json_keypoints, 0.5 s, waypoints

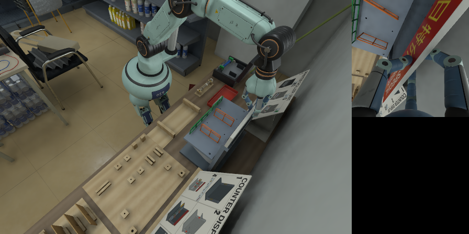R 598 25 384, 16 2 -99, 98 15 16, 27, tips 0 -4 145, 25 18 147, -25 18 147. Base. Camera 703 -486 898, -41 41 -82, 65 76 5
{"arm": {"points": [578.1, 23.1, 502.8, 574.5, 21.7, 380.5, 620.6, 28.5, 388.2], "thumb": [0.0, -3.8, 145.0], "index": [24.6, 18.1, 146.6], "middle": [-24.5, 18.2, 147.3]}, "base": [0.0, 0.0, 0.000]}

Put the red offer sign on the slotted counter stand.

{"arm": {"points": [577.9, 23.0, 501.3, 564.0, 20.1, 377.3, 631.1, 30.1, 388.6], "thumb": [0.0, -21.6, 146.0], "index": [34.9, 22.9, 146.8], "middle": [-34.7, 23.0, 147.5]}}
